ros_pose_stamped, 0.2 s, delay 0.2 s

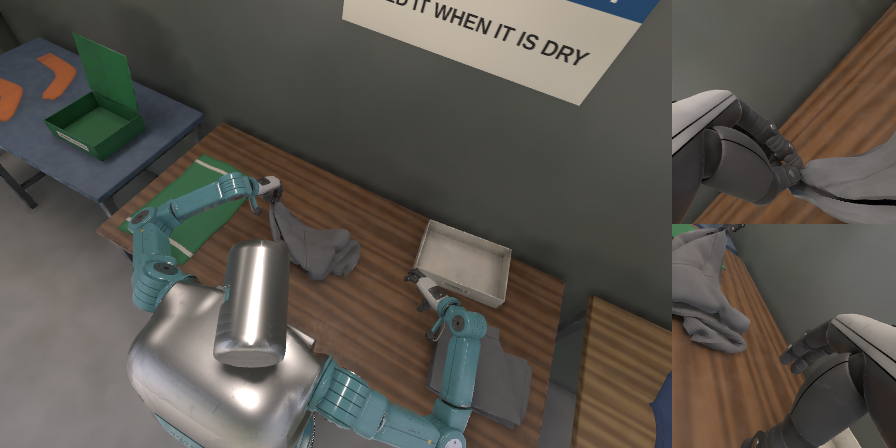R 472 -302 172, 21 26 -94, 60 72 34, 80, tips 15 0 125, 21 94 126, 4 94 125. L 548 247 177, 19 -4 -98, -96 18 -20, 0, tips 13 -45 122, 21 -53 124, 3 -53 124. Base. Camera -91 -226 1166, 54 20 -81, 47 -88 10
right_pose: {position: {x: 0.4715, y: -0.3017, z: 0.1723}, orientation: {x: 0.336, y: 0.926, z: 0.163, w: 0.057}}
right_gripper: {position: 0.0795}
right_thumb: {thumb_x: 0.0151, thumb_y: -0.0002, thumb_z: 0.1245}
right_index: {index_x: 0.0211, index_y: 0.0944, index_z: 0.1256}
right_middle: {middle_x: 0.0041, middle_y: 0.0943, middle_z: 0.1253}
left_pose: {position: {x: 0.5476, y: 0.2472, z: 0.1771}, orientation: {x: -0.635, y: 0.767, z: -0.077, w: 0.061}}
left_gripper: {position: 0.0000}
left_thumb: {thumb_x: 0.0135, thumb_y: -0.0447, thumb_z: 0.1217}
left_index: {index_x: 0.0213, index_y: -0.0528, index_z: 0.1243}
left_middle: {middle_x: 0.0034, middle_y: -0.0533, middle_z: 0.1239}
base: {forward: 0.0000, left: 0.0000, turn_left: 0.000}

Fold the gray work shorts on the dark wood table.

right_pose: {position: {x: 0.4714, y: -0.3019, z: 0.1723}, orientation: {x: 0.336, y: 0.926, z: 0.163, w: 0.057}}
right_gripper: {position: 0.0800}
right_thumb: {thumb_x: 0.0153, thumb_y: -0.0005, thumb_z: 0.1245}
right_index: {index_x: 0.0211, index_y: 0.0946, index_z: 0.1256}
left_pose: {position: {x: 0.5514, y: 0.2606, z: 0.1660}, orientation: {x: -0.642, y: 0.762, z: -0.068, w: 0.058}}
left_thumb: {thumb_x: 0.0200, thumb_y: -0.0747, thumb_z: 0.1042}
left_index: {index_x: 0.0195, index_y: -0.0317, index_z: 0.1130}
left_middle: {middle_x: 0.0050, middle_y: -0.0429, middle_z: 0.1184}
base: {forward: 0.0001, left: 0.0000, turn_left: 0.000}
